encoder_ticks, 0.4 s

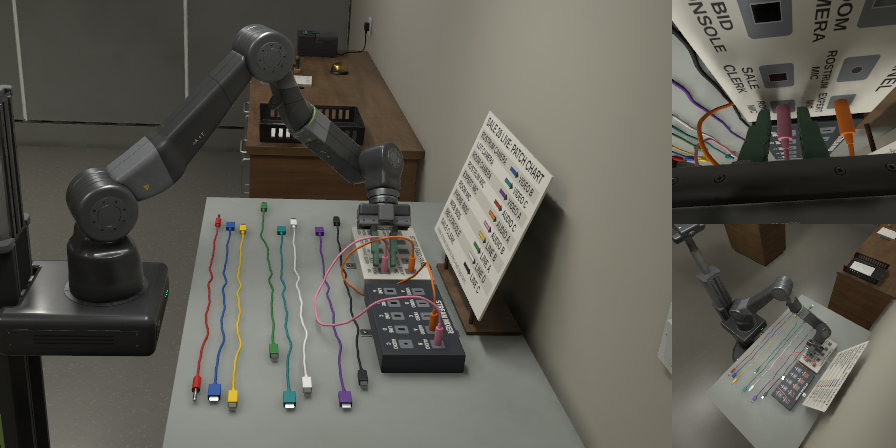R joints -23 56 74 -37 72 132, 633 50 921, 0 -62 -78, 100 0 0, 25. Torso joints 475. Base. Camera 369 -1478 1664, 9 91 -39, 100 -8 6
1785,2688,2886,1624,2863,3553,25,475,0,0,2048

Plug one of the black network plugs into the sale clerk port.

1776,2673,2875,1642,2881,3539,25,475,0,0,2048
